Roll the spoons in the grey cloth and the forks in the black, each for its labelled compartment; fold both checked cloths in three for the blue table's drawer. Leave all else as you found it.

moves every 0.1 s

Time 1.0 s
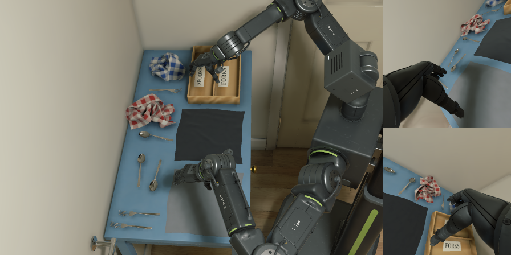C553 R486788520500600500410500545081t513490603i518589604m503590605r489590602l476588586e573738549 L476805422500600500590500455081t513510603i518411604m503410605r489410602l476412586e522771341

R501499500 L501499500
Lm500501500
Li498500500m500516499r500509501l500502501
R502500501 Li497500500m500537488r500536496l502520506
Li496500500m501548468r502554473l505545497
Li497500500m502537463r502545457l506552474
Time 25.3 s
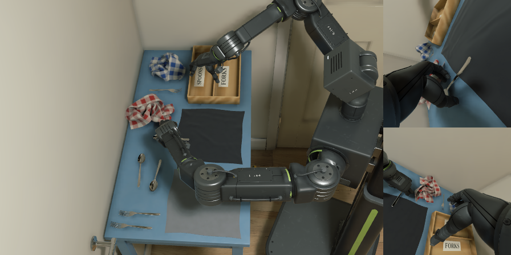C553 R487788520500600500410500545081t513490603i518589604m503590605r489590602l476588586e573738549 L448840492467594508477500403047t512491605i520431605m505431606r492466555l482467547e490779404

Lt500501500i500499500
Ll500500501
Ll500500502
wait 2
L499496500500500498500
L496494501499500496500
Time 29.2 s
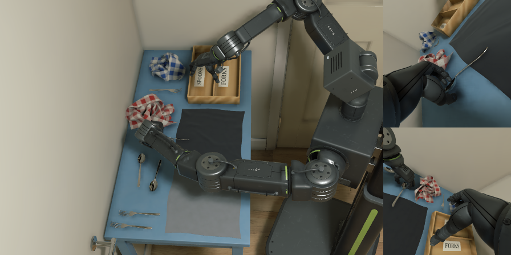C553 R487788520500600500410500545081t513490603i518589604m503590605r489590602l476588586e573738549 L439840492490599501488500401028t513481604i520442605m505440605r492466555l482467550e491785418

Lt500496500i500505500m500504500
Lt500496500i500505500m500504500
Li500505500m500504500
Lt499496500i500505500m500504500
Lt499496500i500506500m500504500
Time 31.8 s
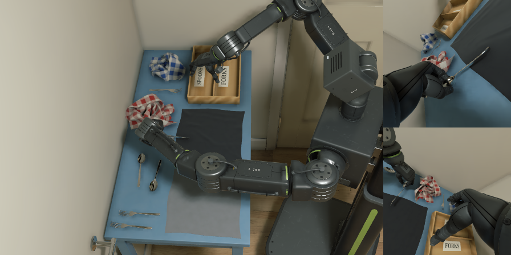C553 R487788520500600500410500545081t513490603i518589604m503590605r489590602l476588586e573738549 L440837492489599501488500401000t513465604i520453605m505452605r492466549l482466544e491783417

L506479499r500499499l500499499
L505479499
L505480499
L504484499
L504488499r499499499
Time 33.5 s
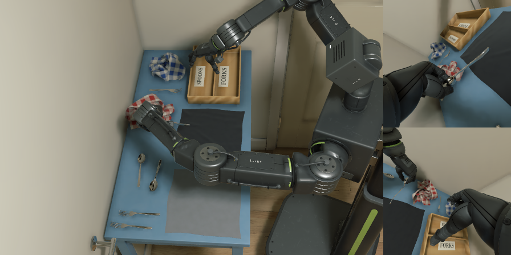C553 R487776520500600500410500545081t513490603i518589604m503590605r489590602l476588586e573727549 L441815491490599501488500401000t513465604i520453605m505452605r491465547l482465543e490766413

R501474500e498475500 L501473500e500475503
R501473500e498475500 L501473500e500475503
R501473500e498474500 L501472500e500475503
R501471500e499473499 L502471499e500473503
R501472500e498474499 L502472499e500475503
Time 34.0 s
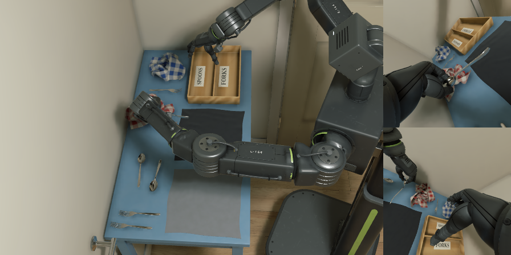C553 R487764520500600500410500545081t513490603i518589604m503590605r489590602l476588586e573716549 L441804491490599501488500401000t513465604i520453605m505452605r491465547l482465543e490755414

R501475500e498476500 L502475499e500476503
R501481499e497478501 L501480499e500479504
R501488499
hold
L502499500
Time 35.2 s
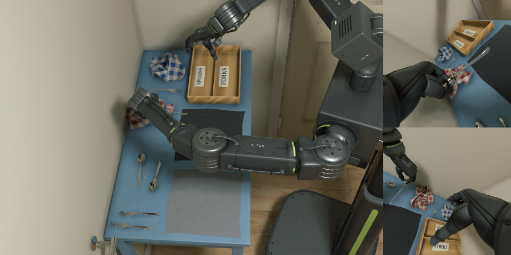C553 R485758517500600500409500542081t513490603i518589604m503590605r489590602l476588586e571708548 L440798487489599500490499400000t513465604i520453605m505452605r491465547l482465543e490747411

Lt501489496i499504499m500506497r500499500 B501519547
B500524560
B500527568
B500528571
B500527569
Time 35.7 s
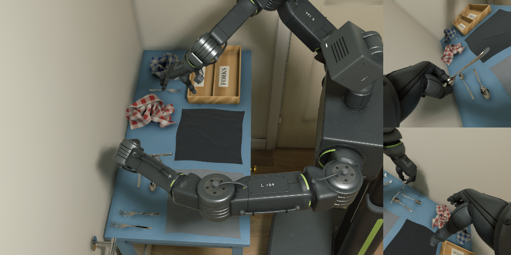C553 R465758475500600500402500521081t513490603i518589604m503590605r489590602l476588586e545708527 L429798436490599499513500401000t513465604i520453605m505452604r491464547l482465543e495747377

B500525562
B500520551
B500514535
B500507517
hold
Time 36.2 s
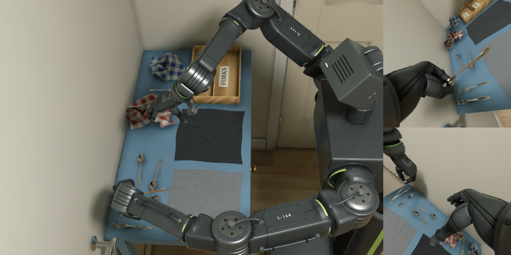C553 R459758448500600501400500508081t513490603i518589604m503590605r489590602l476588586e529708509 L428798405490599498526500403000t513465604i520453605m505452604r491464547l482465543e503747352

hold
hold
hold
hold
hold
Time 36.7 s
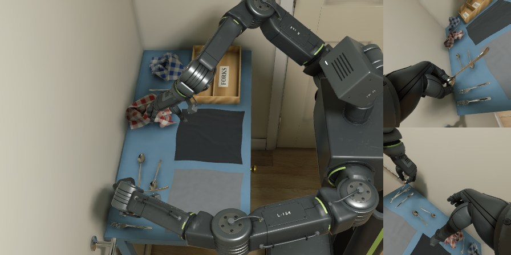C553 R459758449500600500400500508081t513490603i518589604m503590605r489590602l476588586e529708509 L428798406490599497526500403000t513465604i520453605m505452604r491464547l482465543e502747352

hold
hold
hold
Rr500496501
Ri501500500m501500500r500476499l501487505 Lt499489496
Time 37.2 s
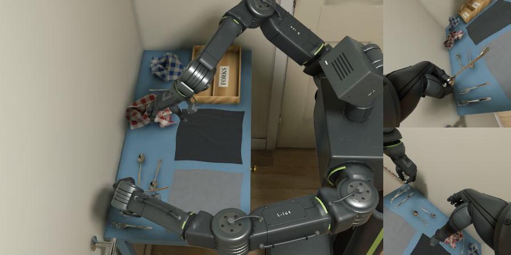C553 R459758450500600500400500508081t513490603i518589604m503590605r489588603l476588586e529708509 L428798406490599497525500403000t513465604i520453605m505452604r491464547l482465543e502747352

Ri502500500r501449481l504461502
Rm502500500r502450459l506446481
Rr503470456l505459462
Rl503483463
hold
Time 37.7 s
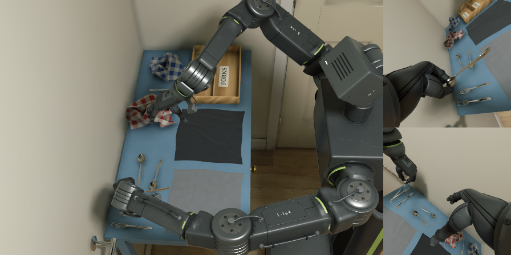C553 R459758450500600500400500508081t513490603i520589604m505590605r492534558l482532554e529708509 L428798406490599497525500403000t512465604i519453605m505452604r491464547l482465543e502747352

Rr500500496l500500496
R501500500t500501500i500499500m500499500l500500498 L502499500
R500501501r500500499 L504500500500499500500
R499503502i500498501 L506500501500497500500
R497506503t500501501m500498500 L510501501499495499500
R495509505t500503501i500497501m500497500 L514502502499492499500
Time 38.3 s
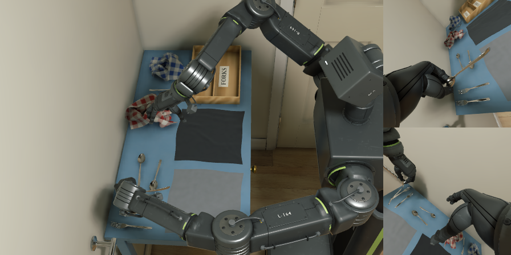C553 R459759450500600500400500508081t513491603i520588605m505589605r492534555l482533550e529708509 L429798406490599497528500404000t512465604i519453605m505452604r491464547l482465543e503746350

R493513507500501500500m500497500 L518504502499490498500
R491516508t500504501i500497500m500497500 L521506502498488497500
R489519509t500506502i500498501m500497501 L524506503498486497500
R487521510t500499500i501500500m500499500 L527507504498484497500
R486524511500501500500t500501500i500499500m500499500 L530508504498482496500t501489496i500504499e506477492
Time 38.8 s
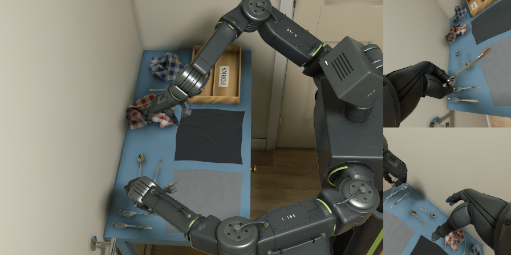C553 R454766453501600500400501509076t513496605i520584606m505584606r492534555l482533550e526712509 L437801407494600493545496411000t512465604i519453605m505452604r491464547l482465543e506741344

R485525512t500508502i500493501m500494500r500500499l501500498 L533509504498481496500
R484527512t500502500i500501499m500497500r500500501l501500500 L535510504498480495500
R483529513500501501500t500502499i500503498m500497500r500500501 L536511504498480495500e505480499
R482530513i500506498r500500501l500500501 L537512504497479495500e503490498
R482532514500502501500t500501499i500504498m500498500 L537512504497478495500e502497497
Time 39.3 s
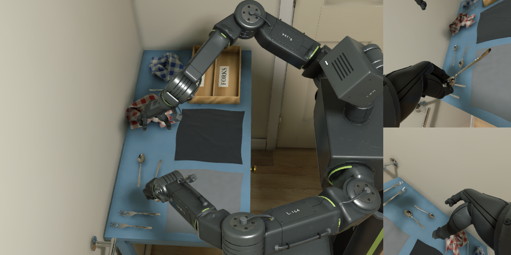C553 R447778458501600500401501510068t513499605i519579607m505580605r492534556l482533550e523719509 L452806409503599489568490427000t512466604i520453605m505452604r491464547l482465543e508731342

R481532514i501504498 L538513504497477495500e500499500
R481533514t500503500i501499498m500497500 L538513504497477495500e499497504
R481533514500501501500t500506501i500506499r500500499 L538514504497478495500e498497507
R482534513t500501500i500507498m500499500 L537514504497479495500e496499511
R482533513500501501500t500501500i500502499m500498500 L536515504497479495500
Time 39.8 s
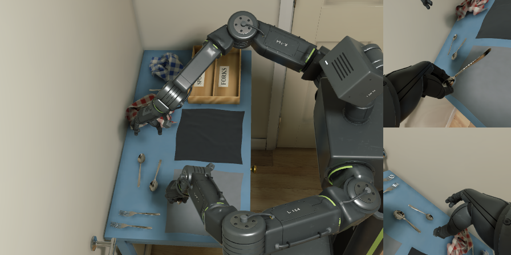C553 R438792464501600500401501512065t513503605i520584606m505577606r492534555l482533550e519728508 L468812410514598488586482453000t512466604i520453605m505452604r491464547l482465543e508730343

R482533512t500501500i500492500m500497500 L535515504497480495500
R483533512t500502500i500492499 L533516503497481495500
R484532510500501501500t500503500m500497500 L531516503498483496500
R485530509t499500500i500501499m500499500 L529516502498485496500
R487529508t500510499m500494499r500500499l500500499 L527516502498487496500
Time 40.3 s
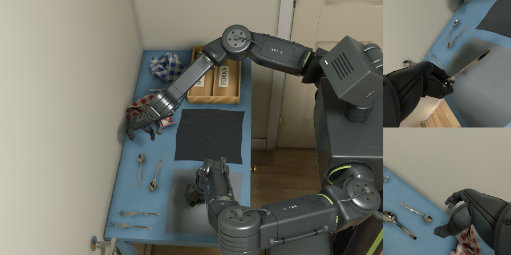C553 R430806469500600500401500513057t513505605i520575605m505574606r492534555l482533550e515738505 L481819412523597489594475478000t512466604i520453605m505452604r491464547l482465543e506732347

R488527507t500502500i500496500m500498500r500500501 L524515501498489496500t502488496e495507512
R490526505t500505500i500496500m500497500r499500500 L521515501498491496500
R491524505500501500500t500499500i500501500r500500501 L517515500499493497500
R493522503i500498500m500498500l500500501 L514516500499496497500
R495521501t500504500m500497500l501500500 L511517500
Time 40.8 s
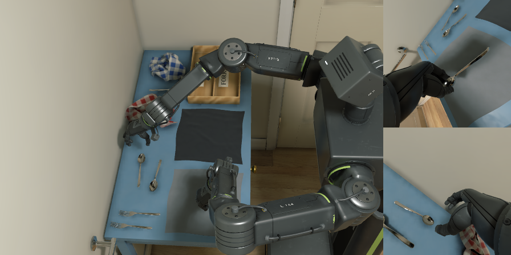C553 R426817471501600500401501514051t513509605i520575606m505570605r492534556l482533550e512747500 L490825412529595490595470491000t513465604i520453605m505452604r491464547l482465543e504735350

R496520500t501512499i500493500m500494499r500500498l500501499 L508519499499500498500
R496521500500500501500t500501500i500499500m500499500r500500499l501500500 L507521499500500498500
R496520501i500497500r500500501 L506523499500500498500
R497519500r500500501l500500501 L506523500500500498500
R499516500 L505520500e498520501
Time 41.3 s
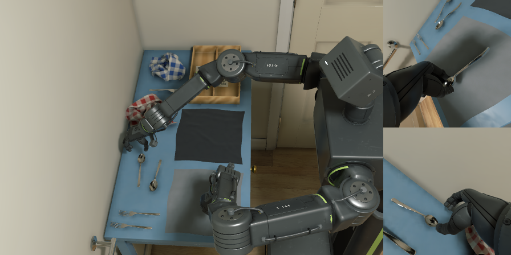C553 R423826471500600500401501514044t513512605i520569606m505568605r492534556l482533550e511754496 L492834412532594490594467492000t513465604i520453605m505452604r491464547l482465543e503742352

R499511500 L504515500500500499500e499519499
R500507500 L503510499e500515497
Le500509499
hold
R502500500 L501500500
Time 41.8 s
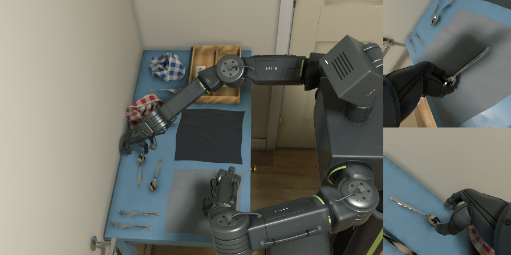C553 R422830471500600500401500514045t513511605i520568606m505568605r492534556l482533550e511757494 L493839412533594490594466492000t513465604i520453605m505452604r491464547l482465543e503747351

hold
hold
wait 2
R502498500
R503497500
hold
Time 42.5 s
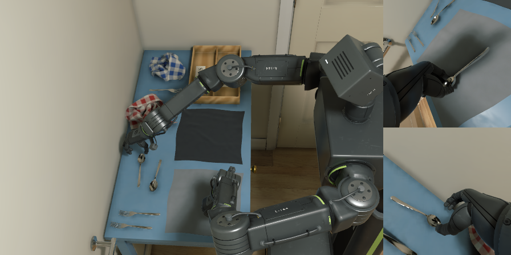C553 R423830471500600500401500514045t513511605i520568606m505568605r492534556l482533550e511757494 L493839412533594490594466492000t513465604i520453605m505452604r491464547l482465543e503747351

R503498500 Lt501488495m499504498
hold
hold
R502502500500499500500t500501500i500499500m500499500 Lt501492497i499503499m500503499
R503505500500497500500i501500500 Lt500498500i500501500m500501500
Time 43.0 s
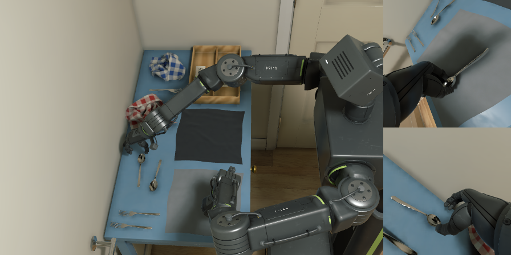C553 R423830472500600500401500513044t513511605i520568606m505568605r492534556l482533550e511756494 L493839412533594490594466492001t513466604i520453605m505452604r491464547l482465543e503747351

R503509500500495500500i500499500 Lt500501500i500499500m500499500
R503511501500494500500t500501500
R503513500500495500500 Lt500501500i500499500m500498500
R503513500500496500500 Lt500499500m501500500
R502511500500497501500 Lt500503500i500496500m500496500
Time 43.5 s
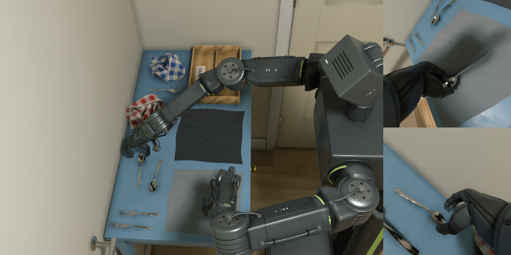C553 R423835472500600500400500506043t513512605i520567606m505567605r492534556l482533550e512760494 L493839412533594490594466492004t512467605i520451606m505451604r491464547l482465543e503747351

R502510500 L501499500t500504500i500498500m500497501r500500501l500500501
R502509500 L501498500t500510500i500493500m500491501r500501504l500500502
R502508500 Lt500504500i500499500m500497501r500501503l500502504
R502507500 L501498500t500507500i500494500m500493501r500503504l500501502
R502506500 L501498500t500502500i500499500m500497500r500502503l501502503
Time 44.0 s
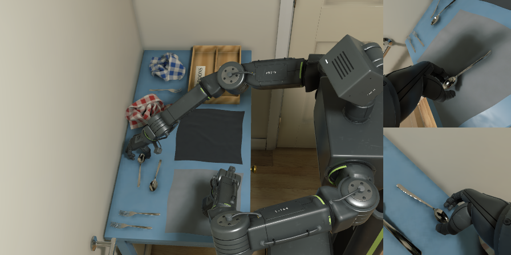C553 R423839472500600500400500505043t513512605i520567606m505567605r492534556l482533550e512763493 L493839412533594490594466492019t512475605i520445606m505443605r491466551l481466546e503747351

R502504499 Lt500508500i500493500m500492500r500501503l501501503
R502502499 Lt500509500i500492500m500491500
Lm500494500r500500502
R502500500 L501499500m500499500l500500501
Lr500500501l500500501
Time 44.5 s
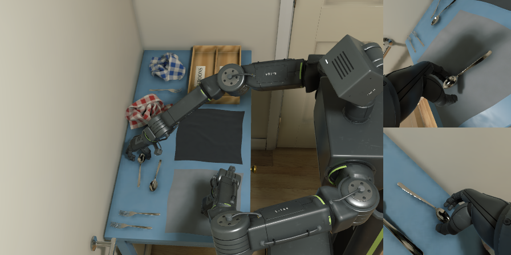C553 R423841472500600500400500505043t513512605i520567606m505567605r492534556l482533550e512765492 L493838412533594490594466492036t512485605i520436606m505435605r492467555l482467549e503747351

Lr500499501
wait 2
Rt500505500i500495500m500495500
hold
Ri500495500m500495500
Rt500504500i500494500m500495500
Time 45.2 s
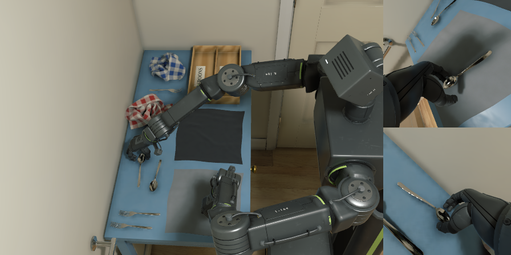C553 R423841472500600500400500505034t513516605i520563606m505562605r492534556l482533550e512765492 L493838412533594490594466492037t512485605i520436606m505436605r492466556l482467550e503747351

Rt500504500i500494500m500495500
Rt500504500i500494500m500495500
Rt500504500i500494500m500495500
Rt500505500i500494500m500495500
Rt500505500i500500499m500495500
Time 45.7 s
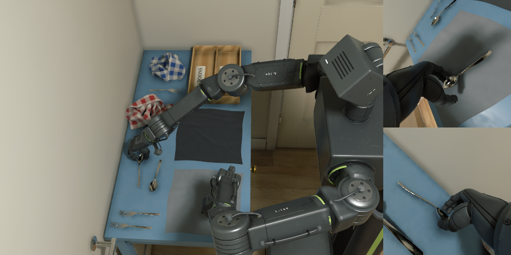C553 R423841472500600500400500505021t513521605i520554606m505555605r492534556l482533550e512765492 L493838412533594490594466492037t512485605i520436606m505436605r492466556l482467550e503747351

Rt500505500m500495500
Rt500505500m500495500
Rt499505500m500495500
Rt499506500i500502501m500500499
Rt500504500m500502500
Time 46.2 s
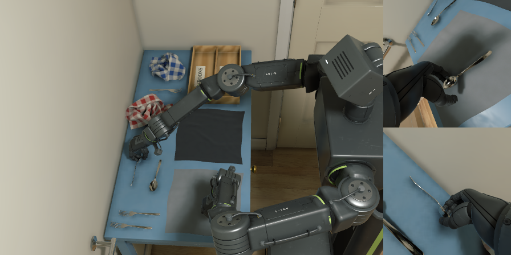C553 R423841472500600500400500505012t513528605i520556605m505549605r492534556l482533550e512765492 L493838412533594490594466492037t512485605i520436606m505436605r492466556l482467550e503747351

Rt501505498i500498500m500497499
Rt501509497i500494499m500493499r500500498l500500498
Rt500502500i500497500m500498500r500500499l501500500
Ri500495500m500496500r500500501
Rt500499500i500501500m500499500r500500501l500500501
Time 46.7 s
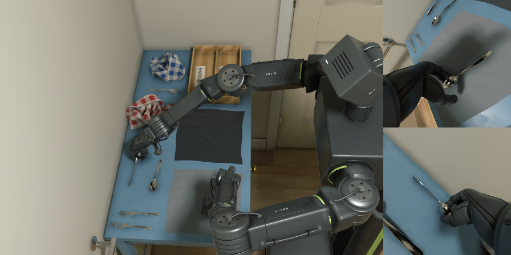C553 R423841472500600500400500505005t513533604i520553605m505547605r492534555l482533550e512765492 L493838412533594490594466492037t512485605i520436606m505436605r492466556l482467550e503747351

Rt500505498i500498499m500497499r500500499l500500499
Rt501511495i499497498m500496497r500500497l500500498
Rt501512495i499495498m500495497
Rr500500498l501500498
Rm499493497r500500498l501500498
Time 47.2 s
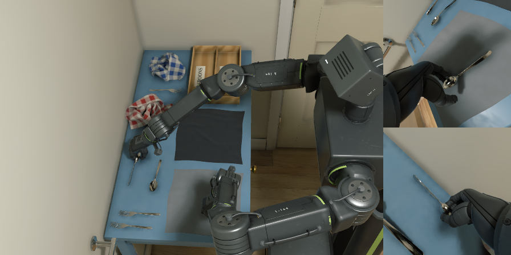C553 R423841472500600500400500505001t514535603i519550604m506546605r492534553l482533548e512765492 L493838412533594490594466492037t512485605i520436606m505436605r492466556l482467550e503747351

Ri500498500r500500498
Rr500500498l500500498
Rr500500498l500500498
hold
R502498500r500500498l500500498 L501499500
R503496500 L501496500
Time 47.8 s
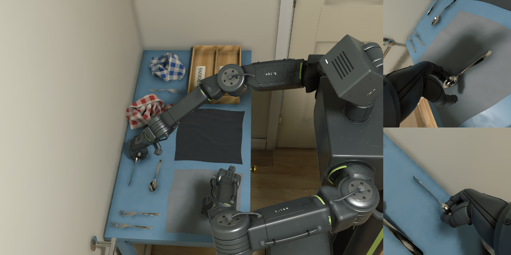C553 R423841472500600500400500505002t513534603i519551604m505546605r492533550l482533545e512765492 L493838412533594490594466492037t512485605i520436606m505436605r492466556l482467550e503747351

R503492500 L501491500
R504487500 L501484500
R504482500r500501499l500501499 L501479500
R505479500 L501476499
R505478500 L501475500
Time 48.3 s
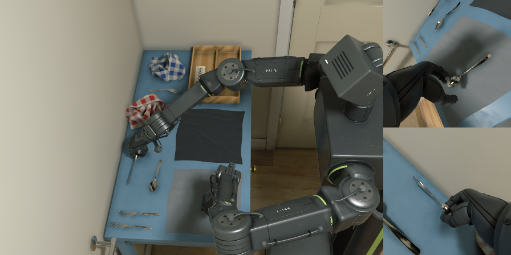C553 R424836472500600500400500505002t513534603i519551604m505546605r492534548l482534543e512760495 L493832412533594490594466492037t512485605i520436606m505436605r492466556l482467550e503743349

R504482499 L501478500
R503486500t500510496r499501499l500501500 L501483500
R503492500
L501495500
R502498499
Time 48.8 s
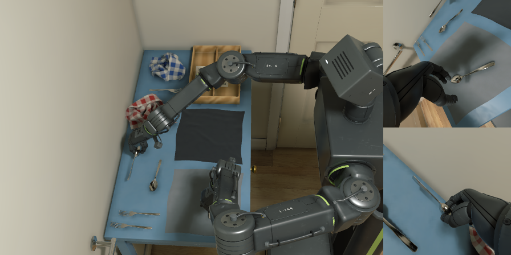C553 R425831472500600500400500505002t513534603i519551604m505546605r491535547l482535543e512756498 L493826412533594490594466492037t512485605i520436606m505436605r492466556l482467550e504739348

L501499500
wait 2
R502499500
R503499500 L500499499t500501500i500499500m500499500
R508497500500500499500 L497497496500500501500
R516496499499499498500 L493494491501500502500t500502500i500498500
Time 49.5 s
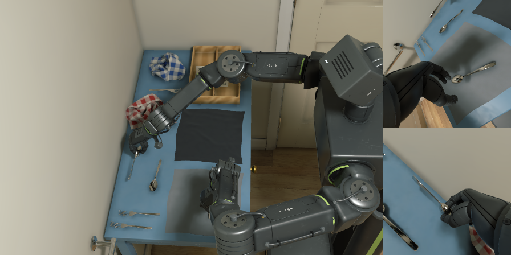C553 R426830471500600500400500505002t513534603i519551604m505546605r491535547l482535543e512756498 L493825411533594490594466492038t512486605i520435606m505435605r492466556l482467550e504739348

R529493497499498497500 L485489483501499503500m500499500
R541490496498497497500 L478485476502499504500m500499500e511490477
R553488496498497495500e514472535 L471482470503499506500e515488471
R561487495497496494500 L466480467503499507500t501501500i500499500m500498500
R566488495497496493500 L462479466503499507500m500499500
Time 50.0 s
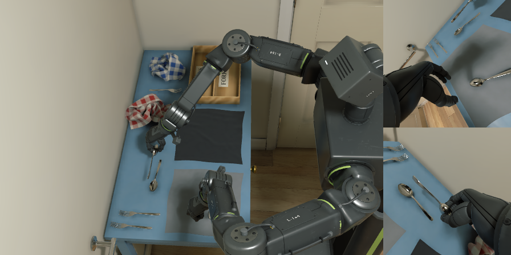C553 R444826470505600497400505501002t513534603i519551604m505546605r491535547l482535543e517746511 L481819401526596494596473492041t512487605i520434606m505434605r492466556l482467550e509735337

R568489494497495493500 L460480469503499507500t500502500i500498500m500498500
R564491494497496493500e524493535 L461484476503499507500m500499500
R559493494497496493500e522499530 L463489484503500508500
R553496493497496493500 L464494494503501508500
R549499492497496493500 L464498503503501507500
